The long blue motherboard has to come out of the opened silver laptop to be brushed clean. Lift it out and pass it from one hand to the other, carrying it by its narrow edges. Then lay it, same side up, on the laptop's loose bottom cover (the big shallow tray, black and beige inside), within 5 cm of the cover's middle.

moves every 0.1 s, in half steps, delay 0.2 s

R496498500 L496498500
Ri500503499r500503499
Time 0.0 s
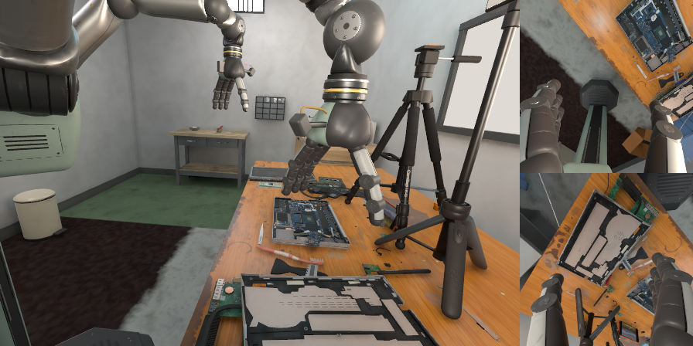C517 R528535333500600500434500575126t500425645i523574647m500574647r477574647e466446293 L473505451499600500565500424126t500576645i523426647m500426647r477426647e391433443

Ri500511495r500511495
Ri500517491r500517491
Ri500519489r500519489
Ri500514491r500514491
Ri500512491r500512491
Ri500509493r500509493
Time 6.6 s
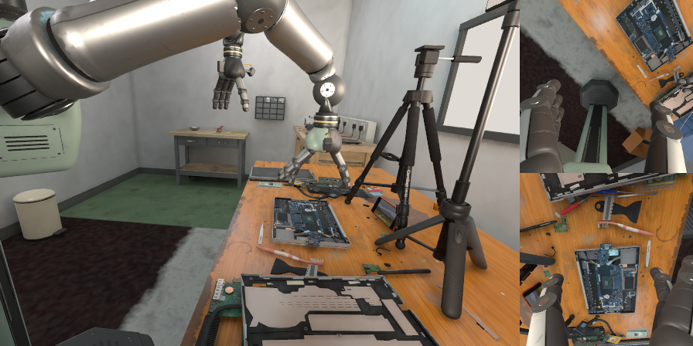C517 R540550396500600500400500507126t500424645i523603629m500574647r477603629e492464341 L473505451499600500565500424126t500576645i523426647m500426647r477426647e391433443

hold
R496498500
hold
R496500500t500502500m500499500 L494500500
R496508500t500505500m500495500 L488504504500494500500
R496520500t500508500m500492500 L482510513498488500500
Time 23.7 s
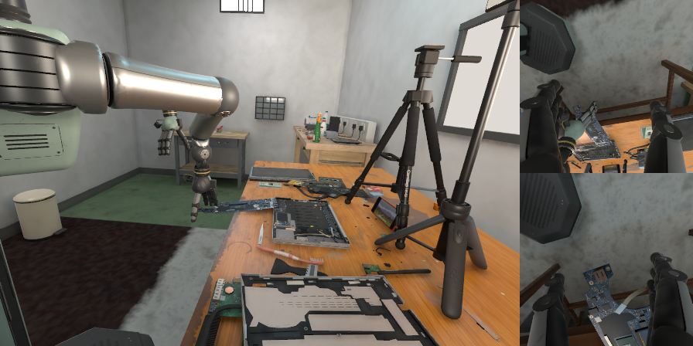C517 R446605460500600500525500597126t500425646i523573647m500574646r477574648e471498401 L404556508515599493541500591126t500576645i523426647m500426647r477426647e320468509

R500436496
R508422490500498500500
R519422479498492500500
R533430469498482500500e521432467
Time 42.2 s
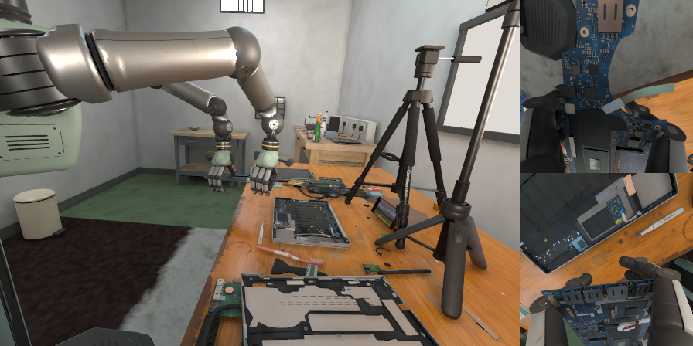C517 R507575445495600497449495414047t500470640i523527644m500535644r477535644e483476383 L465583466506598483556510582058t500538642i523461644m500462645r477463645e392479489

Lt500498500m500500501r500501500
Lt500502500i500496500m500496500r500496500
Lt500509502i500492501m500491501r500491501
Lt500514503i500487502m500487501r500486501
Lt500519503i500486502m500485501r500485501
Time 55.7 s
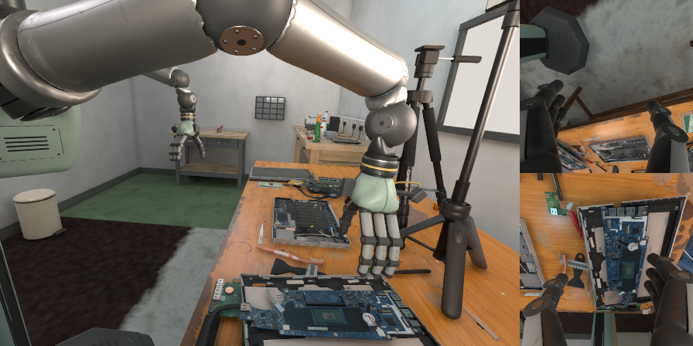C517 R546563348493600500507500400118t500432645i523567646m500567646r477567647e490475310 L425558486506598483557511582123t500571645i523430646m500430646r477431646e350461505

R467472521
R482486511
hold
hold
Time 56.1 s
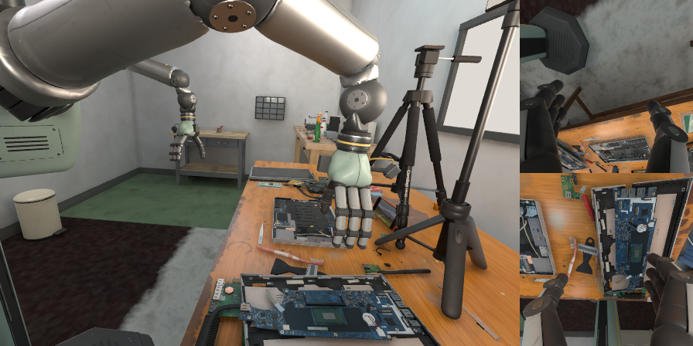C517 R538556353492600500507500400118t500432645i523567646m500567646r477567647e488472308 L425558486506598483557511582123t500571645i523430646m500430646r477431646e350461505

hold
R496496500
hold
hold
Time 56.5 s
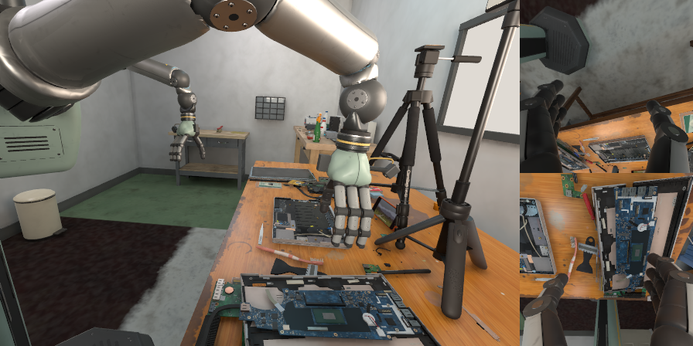C517 R539557353492600500507500400118t500432645i523567646m500567646r477567647e488472308 L425558486506598483557511582123t500571645i523430646m500430646r477431646e350461505

hold
hold
hold
hold
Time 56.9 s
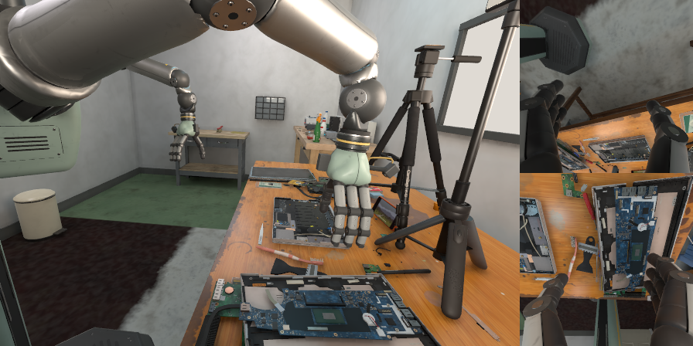C517 R538557353492600500507500400118t500432645i523567646m500567646r477567647e489472308 L425558486506598483556511582123t500571645i523430646m500430646r477431646e350461505

hold
hold
hold
hold
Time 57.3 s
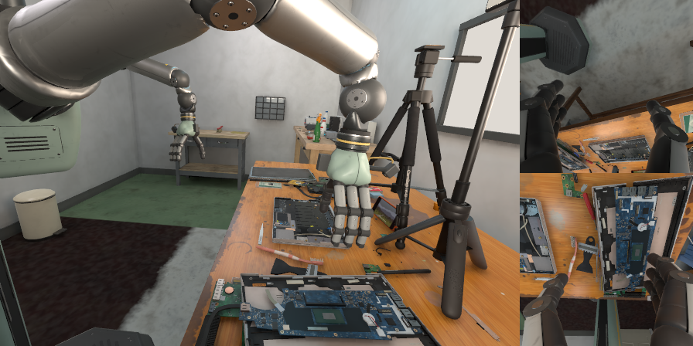C517 R538557353492600500507500400118t500432645i523567646m500567646r477567647e489472308 L425558486506598483557511582123t500571645i523430646m500430646r477431646e350461505

done
